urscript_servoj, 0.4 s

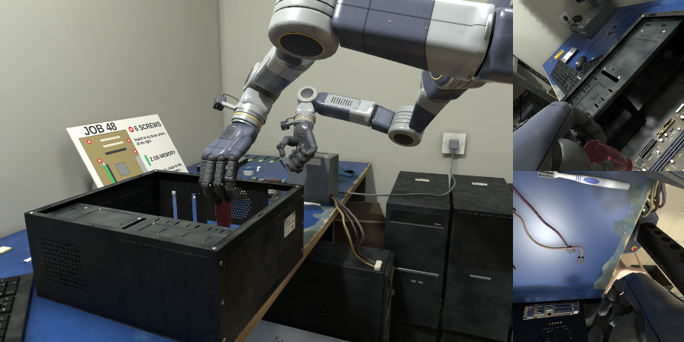R joints 73 58 -61 69 96 -104 132, 480 -353 172, 50 84 -24, -52 6 -85, 8, tips 18 31 106, 18 63 108, 7 44 74, -10 40 66, -21 39 59. L joints -7 100 -115 63 81 -97 128, 552 20 184, 1 1 -100, -48 -88 -1, 22, tips 16 -30 124, 22 -65 125, 5 -68 125, -12 -59 120, -28 -65 109. Torso joints 663. Base. Camera 341 743 411, 19 -95 -24, -98 -19 -2
servoj([1.2702, 1.0210, -1.0730, 1.1965, 1.6743, -1.8187, 2.2975]) # right
rq_move(234) # right
set_thumb([0.018, 0.031, 0.106]) # right
set_index([0.018, 0.063, 0.108]) # right
set_middle([0.007, 0.044, 0.074]) # right
set_ring([-0.010, 0.040, 0.066]) # right
set_little([-0.021, 0.039, 0.059]) # right
servoj([-0.1214, 1.7440, -2.0013, 1.0958, 1.4084, -1.6855, 2.2400]) # left
rq_move(197) # left
set_thumb([0.016, -0.030, 0.124]) # left
set_index([0.022, -0.065, 0.125]) # left
set_middle([0.005, -0.068, 0.125]) # left
set_ring([-0.012, -0.059, 0.120]) # left
set_little([-0.028, -0.065, 0.109]) # left
set_torso([0.663])
set_base([0.000, 0.000, 0.0000])

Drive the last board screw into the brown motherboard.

servoj([1.2693, 1.0212, -1.0734, 1.1948, 1.6737, -1.8183, 2.2972]) # right
rq_move(233) # right
servoj([0.1057, 1.8406, -2.0135, 1.4751, 1.2154, -1.2901, 1.8510]) # left
rq_move(237) # left
set_thumb([0.019, -0.067, 0.107]) # left
set_index([0.020, -0.047, 0.118]) # left
set_middle([0.005, -0.049, 0.116]) # left
set_ring([-0.012, -0.058, 0.120]) # left
set_little([-0.028, -0.066, 0.109]) # left
set_base([0.000, 0.000, 0.0003])
